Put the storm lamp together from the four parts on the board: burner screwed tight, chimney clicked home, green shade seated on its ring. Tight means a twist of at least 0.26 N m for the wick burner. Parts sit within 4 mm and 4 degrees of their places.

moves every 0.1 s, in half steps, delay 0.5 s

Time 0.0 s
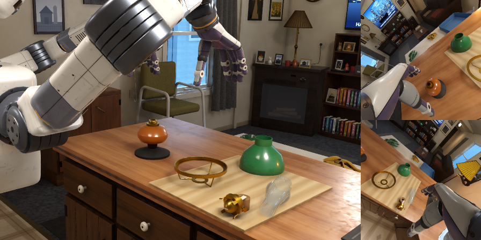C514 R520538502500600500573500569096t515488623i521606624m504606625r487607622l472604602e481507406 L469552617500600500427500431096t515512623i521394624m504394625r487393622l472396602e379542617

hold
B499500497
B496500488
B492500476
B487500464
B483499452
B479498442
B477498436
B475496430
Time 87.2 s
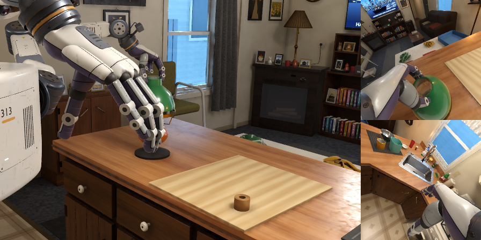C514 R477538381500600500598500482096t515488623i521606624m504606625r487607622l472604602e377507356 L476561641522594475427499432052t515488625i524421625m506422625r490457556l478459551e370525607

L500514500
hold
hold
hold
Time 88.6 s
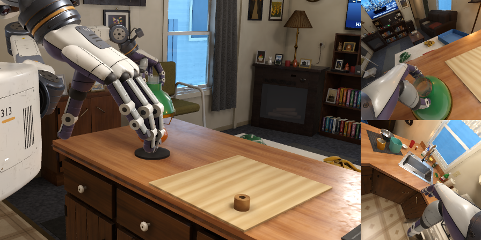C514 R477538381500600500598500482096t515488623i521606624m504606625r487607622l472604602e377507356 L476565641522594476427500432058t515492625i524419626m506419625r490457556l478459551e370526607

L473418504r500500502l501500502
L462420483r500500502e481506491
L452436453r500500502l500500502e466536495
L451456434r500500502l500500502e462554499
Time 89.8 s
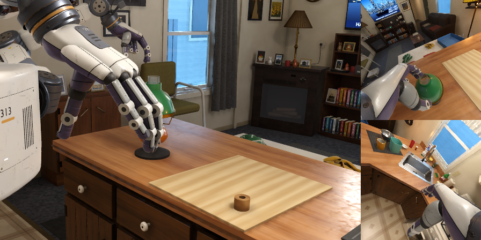C514 R477537381500600500598500482096t515488623i521606624m504606625r487607622l472604602e377507356 L461542629523594476427501432070t515496624i524410626m506410626r490460566l478461559e361535605

hold
hold
hold
hold
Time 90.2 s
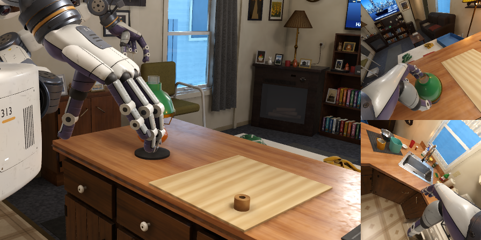C514 R477538381500600500598500482096t515488623i521606624m504606625r487607622l472604602e377507356 L461542629522594476427500432070t515496624i524410626m506410626r490460566l478461559e361536605

hold
hold
hold
hold
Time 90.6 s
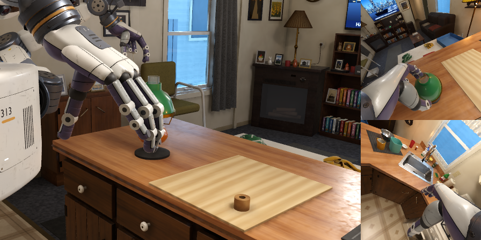C514 R477538381500600500598500482096t515488623i521606624m504606625r487607622l472604602e377507356 L461542629522594476427500432070t515496624i524410626m506410626r490460566l478461559e361536605

hold
hold
hold
hold
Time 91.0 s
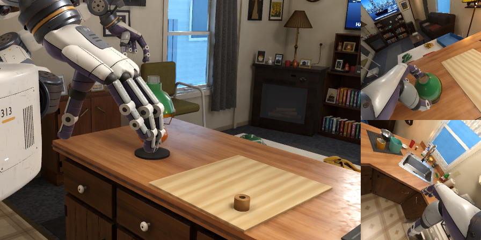C514 R477538381500600500598500482096t515488623i521606624m504606625r487607622l472604602e377507356 L461542629522594476427500432070t515496624i524410626m506410626r490460566l478461559e361536605

done
